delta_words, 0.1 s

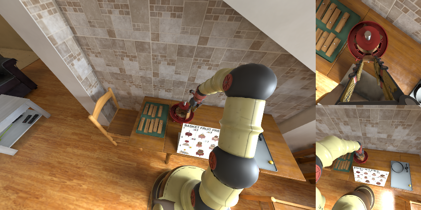R 282 773 545, -4 99 13, 90 -2 43, 34. Base. Camera 1749, 0 79 61, 100 0 0

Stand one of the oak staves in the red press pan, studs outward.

R right 1 down 1 near 1 tipright 1 close 10 B500500500
